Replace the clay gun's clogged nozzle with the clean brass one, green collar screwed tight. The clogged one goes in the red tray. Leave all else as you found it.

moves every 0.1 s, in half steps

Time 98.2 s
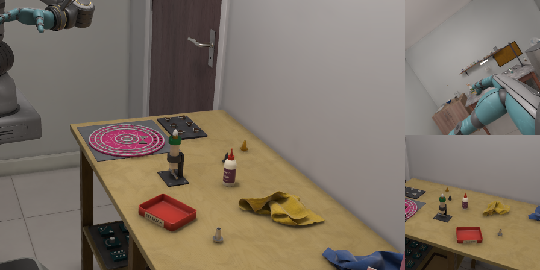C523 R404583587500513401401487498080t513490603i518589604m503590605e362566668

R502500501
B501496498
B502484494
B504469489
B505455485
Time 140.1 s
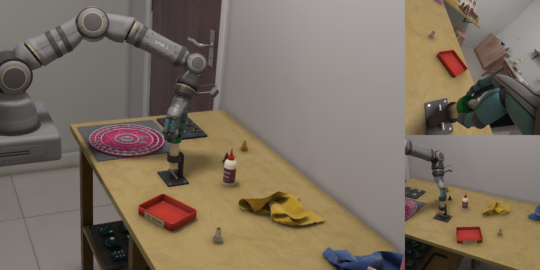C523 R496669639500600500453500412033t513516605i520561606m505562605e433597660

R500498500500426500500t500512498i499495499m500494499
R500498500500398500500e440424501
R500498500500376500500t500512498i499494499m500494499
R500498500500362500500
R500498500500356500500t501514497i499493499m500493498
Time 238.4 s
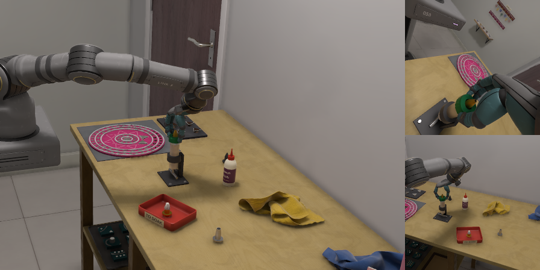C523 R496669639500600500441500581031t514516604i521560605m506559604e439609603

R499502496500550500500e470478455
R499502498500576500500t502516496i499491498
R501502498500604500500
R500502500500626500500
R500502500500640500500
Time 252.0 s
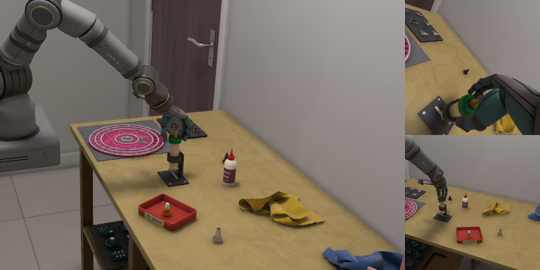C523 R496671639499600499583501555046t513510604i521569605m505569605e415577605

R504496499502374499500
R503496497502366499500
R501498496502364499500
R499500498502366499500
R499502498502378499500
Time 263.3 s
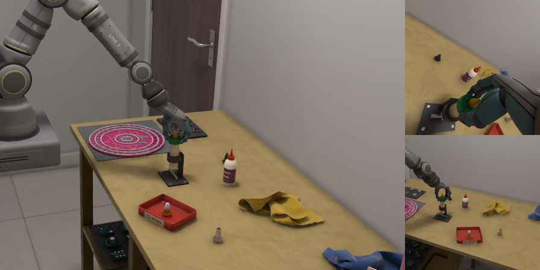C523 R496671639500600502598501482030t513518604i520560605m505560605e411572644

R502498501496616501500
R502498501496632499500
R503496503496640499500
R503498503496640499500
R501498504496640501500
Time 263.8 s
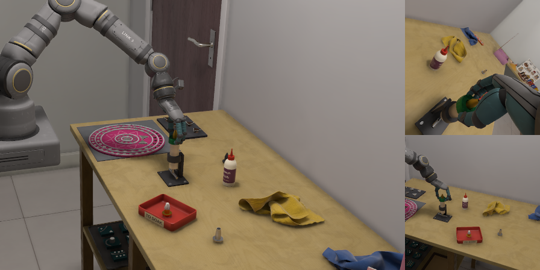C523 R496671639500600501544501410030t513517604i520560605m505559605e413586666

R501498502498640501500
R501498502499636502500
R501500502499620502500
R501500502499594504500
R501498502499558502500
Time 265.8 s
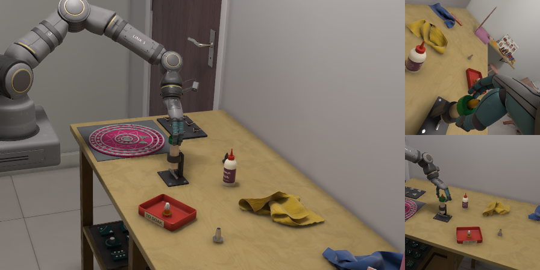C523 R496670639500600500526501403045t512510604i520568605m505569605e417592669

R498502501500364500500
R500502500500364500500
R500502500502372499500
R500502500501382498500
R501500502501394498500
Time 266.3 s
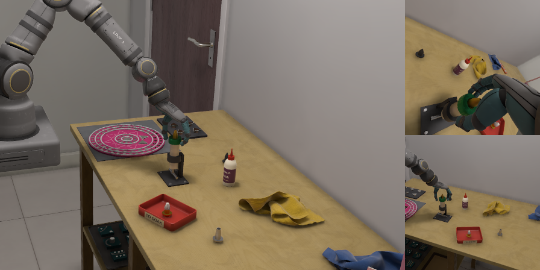C523 R496672639499600500592501461045t513510604i520568605m506568605e410576654

R502496501501412498500
R504494499501428498500
R504492499501438498500
R504494499501442498500e511498388
R504496499502442499500
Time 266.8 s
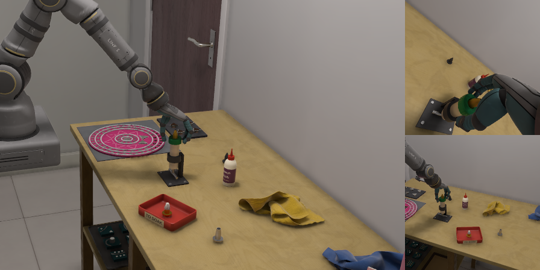C523 R496671639500600499599500511045t513510604i520568605m506568605e413571629

R504498499502438499500
R504496499502432499500
R504494499502428499500e512540376
R504494501502412499500
R504496501502394501500
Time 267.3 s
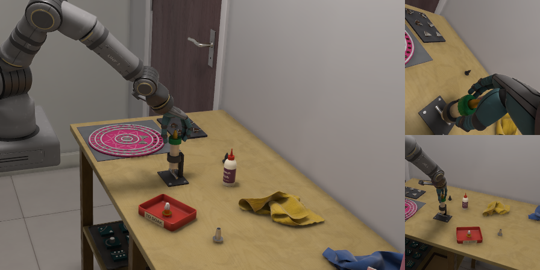C523 R496671639499600499581501559045t513510604i520568605m506568605e415577605

R504496499504376499500
R503496495504368499500
R501498496504376499500
R501500496502390499500
R499502498500420500500
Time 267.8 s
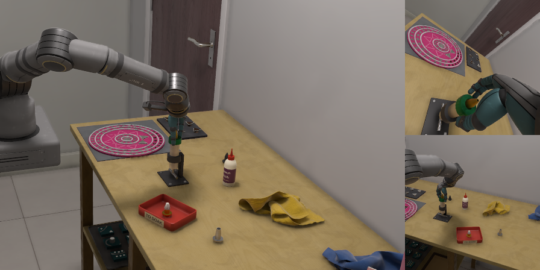C523 R496670639500600500515500599045t513510604i520568605m506568605e425597589

hold
hold
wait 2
Rt500502500i500499500m500499500
Rt500506500i500495500m500495500
hold
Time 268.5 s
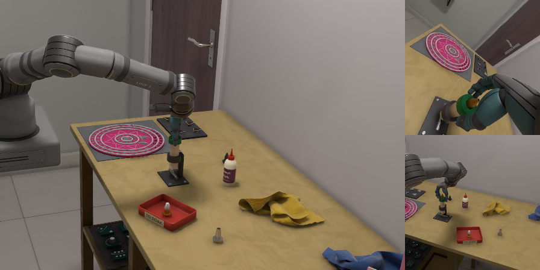C523 R496671639500600500495500600042t513512605i520567605m505567605e429601591

R501500502500502500500t500505500i500495500m500495500
R501500502500504500500t500504500i500495500m500495500
R501498502500506500500t500499500i500495500m500495500
R500498500501514502500i500498500m500498500
R500500500501524502500t501512498i499496499m500495498
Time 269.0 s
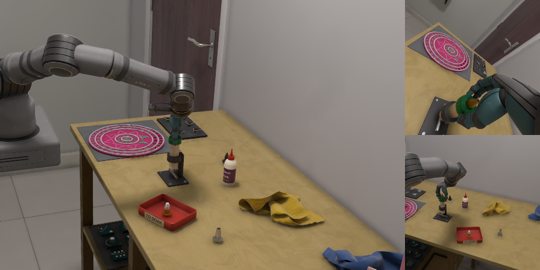C523 R496671639500600500499500600034t512514605i521561605m506561606e428600590

R500500500500548500500t502525494i498490497m499490496
R500500500500572500500t503533489i498485496m499485494
R500498500500598500500t503531489i498485496
R501498502500614500500t503532489i498483496m500485495
R501500502500624500500
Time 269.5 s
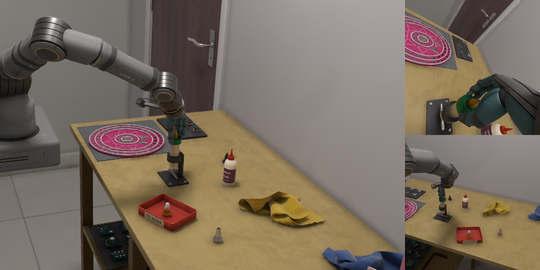C523 R496671639500600500541500591029t512517604i520559605m505559605e420589592

R501502502500624500500
R500500500499608498500
R500500500499588498500
R500500500499570498500t507532488i497485495
R500500500500562500500
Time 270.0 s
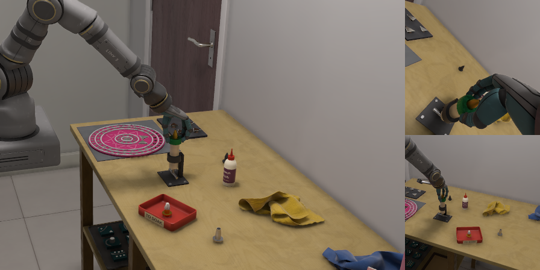C523 R496671639500600500595500533029t510517604i521559605m505560605e414573615

R500500500500560500500
R500500500500558500500e487492614
R501500502500556500500
R501500502498556501500
R501500502498562501500e486518610
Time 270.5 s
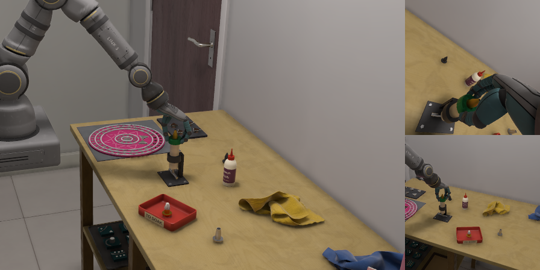C523 R496671639500600502600500492029t512518604i520560605m505560605e412571637

R501500502497582503500
R502500501496604501500
R502498501496620501500
R502498501496626499500
R502498501496628499500
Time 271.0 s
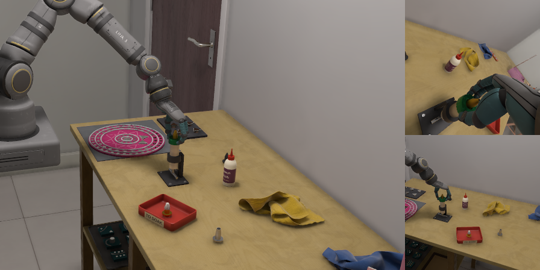C523 R496671639500600502570501429029t513518604i520560605m505560605e410581661

R502498501496630501500
R503498503496630501500
R501500502499628502500
R501500502499622502500
R501500502501610502500
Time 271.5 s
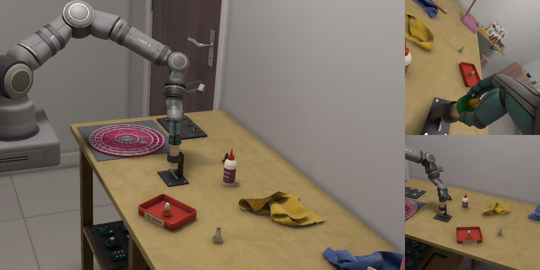C523 R496671639501600501487501401029t511518604i520560605m505560605e422598669

R501500502499592502500
R501500502501572502500
R501500502501544502500
R501500502501522502500
hold
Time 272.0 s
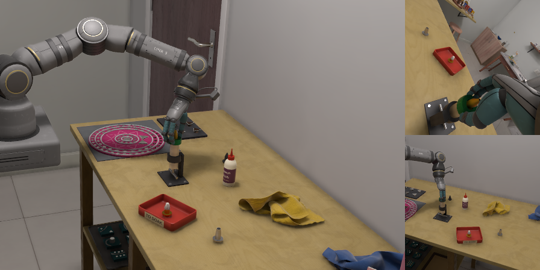C523 R496671639501600500443501418029t511518604i520560605m505560605e432607663

hold
hold
R501500502501520502500t506532488i498483495m500483494
R501500502501540502500t507533487m500483493
R501500502501558502500
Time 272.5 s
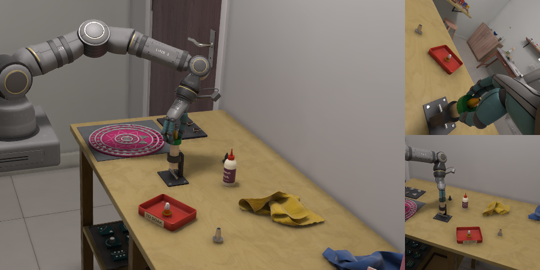C523 R496671639501600500435500424029t511518604i520560605m506560605e434608661

R501498502501560502500
R501498502501544502500
hold
hold
hold
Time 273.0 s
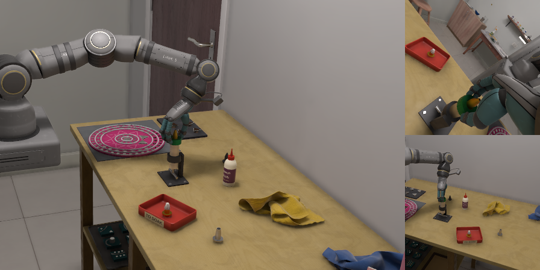C523 R496671639500600500417500445029t509519604i521559605m506561605e439613655

Rt510533487i497482494m498481492
hold
R499500502501506502500t511534486i497481494
R499500502501518502500t511535485m499481492
R501498502501528502500t511535485
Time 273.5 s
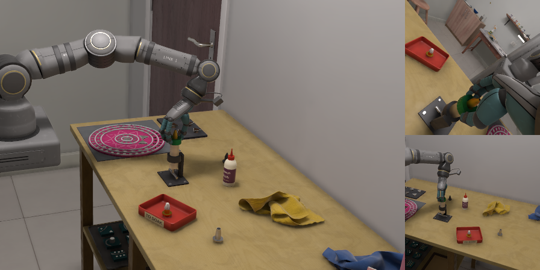C523 R496671639500600500415500448028t510519604i521559605m504560605e440613654

R501498502500534500500t511535485
R501498502500530500500
R501498502500520500500
hold
hold
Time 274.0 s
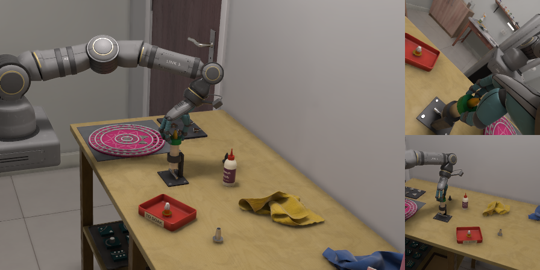C523 R496671639500600499407500463028t510519604i522559605m504561605e442616650

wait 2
Rt507519495i497490497m501490497
Rt501500500i500499500m500499500
Rt500499500i500501500m500501500
Rt500498500i500501500m499501500
Rt500498500i500502500m499501500
R498500501t500498500i500502500m500502500
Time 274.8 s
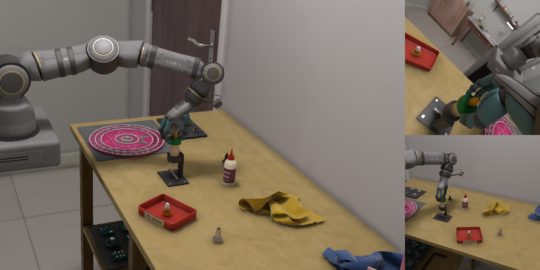C523 R496671639500600500407500464034t509516604i523563605m504564606e442616650

Rt502492500i499508500m500508500
Rt503488500i498513499m501513499
Rt503488500
Ri498506500m501505500
Rt501497500
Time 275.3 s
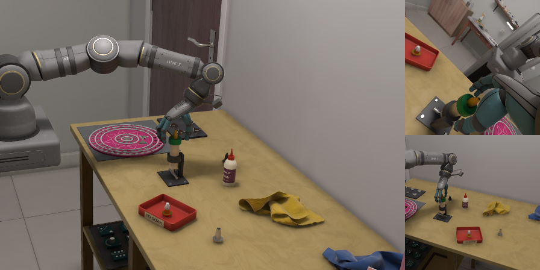C523 R496671639500600500407500464058t512505604i521575605m504576605e442616650

hold
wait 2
R500492500
R500480500
R498456499501500498500
R491432498500496494500
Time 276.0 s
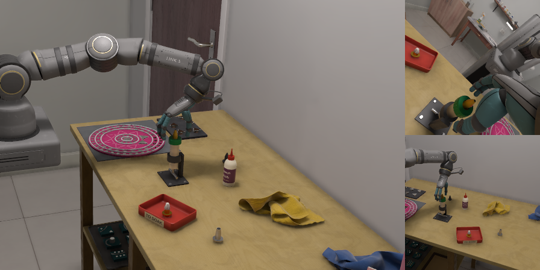C523 R496668639500600500407500464060t513503604i520576605m505576606e442614650

R483420499498490486500
R472422498497484476500
R463434496495480470500
R457444494496476466500
R455450494498476465500
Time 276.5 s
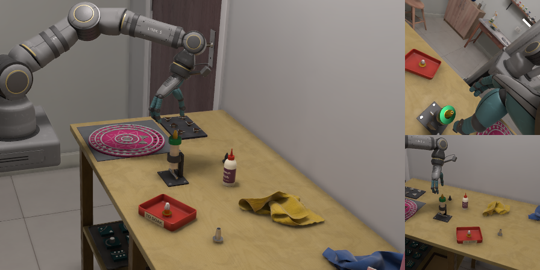C523 R491654639517599499412514454060t513503604i520576605m505576606e428595660

R454452493499476467500
R458458493499480469500
R465466494501484475500
R476478495501488481500
hold
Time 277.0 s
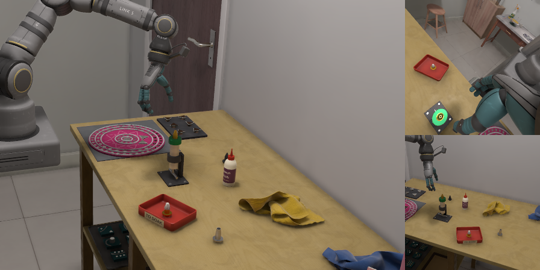C523 R484645638538592503426533442060t513503604i520576605m505576606e408580661

hold
R500498500
hold
hold
hold
